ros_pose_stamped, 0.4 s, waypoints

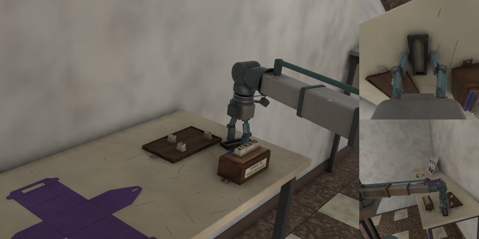R 774 -231 17, 0 0 -100, -97 25 0, 54. Base. Camera 19 989 659, 59 -71 -38, -75 -66 8
pose: {position: {x: 0.7735, y: -0.2307, z: 0.0171}, orientation: {x: 0.612, y: -0.791, z: 0.000, w: 0.000}}
gripper: {position: 0.0539}
base: {forward: 0.0000, left: 0.0000, turn_left: 0.000}

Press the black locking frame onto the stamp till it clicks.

pose: {position: {x: 0.7736, y: -0.2308, z: 0.0172}, orientation: {x: 0.612, y: -0.791, z: 0.000, w: 0.000}}
gripper: {position: 0.0248}
